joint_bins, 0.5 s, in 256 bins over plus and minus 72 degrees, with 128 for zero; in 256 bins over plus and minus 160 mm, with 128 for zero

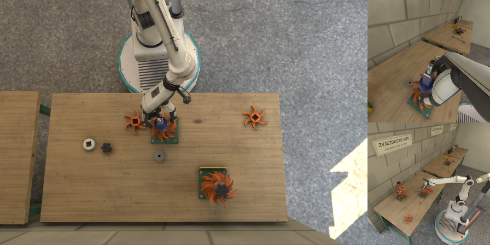R joints -19 -3 110 -68 76 108, 613 23 208, 45 6 -89, 12 -99 -1, 50, tips 21 17 177, 21 116 178, 9 61 102, -14 57 87, -31 56 79. Torso joints 310. Base. Camera 800 103 1214, -17 2 -98, 11 99 0

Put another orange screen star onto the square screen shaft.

136 106 138 138 124 101 93 128 128 128 128 128 128 128 128 129 128 129 131 127 129 131 128 128 128 128
